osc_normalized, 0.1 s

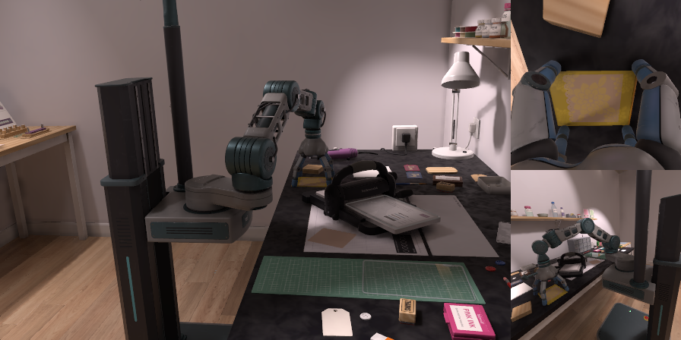R 364 404 16, 0 0 -100, 65 -76 0, 158, tips 0 -88 157, 90 0 157, 0 89 157, -91 0 158. Base. Camera 418 -1303 534, -15 95 -27, 99 15 -5

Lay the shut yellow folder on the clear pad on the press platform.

[-0.104, -0.010, 0.000, 0.001, 0.001, 0.017, -0.90, 0.000, 0.000, 0.000, 0.000, 0.000, 0.000, 0.000, 0.000, 0.000, 0.000, 0.000, 0.000, 0.000, 0.000, 0.000]
